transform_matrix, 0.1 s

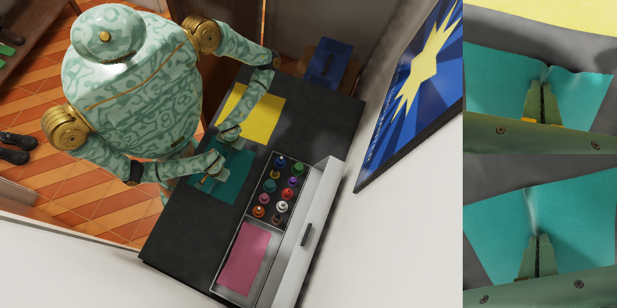R 285 45 25, 0 -1 -100, -92 -39 1, 2. L 225 177 22, -1 0 -100, 92 40 -1, 2. Base. Camera 657 -117 1299, -30 20 -93, 65 76 -5
right matrix: 0.393 -0.919 -0.005 0.285 -0.919 -0.393 -0.006 0.045 0.004 0.007 -1.000 0.025; gripper: 0.002
left matrix: -0.400 0.917 -0.010 0.225 0.917 0.400 -0.003 0.177 0.001 -0.010 -1.000 0.022; gripper: 0.002
base: 0.000 0.000 0.000

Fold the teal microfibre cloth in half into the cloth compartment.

right matrix: 0.409 -0.913 0.008 0.291 -0.913 -0.409 0.001 0.045 0.002 -0.007 -1.000 0.054; gripper: 0.003
left matrix: -0.410 0.912 0.000 0.229 0.912 0.410 -0.001 0.176 -0.001 0.000 -1.000 0.052; gripper: 0.003
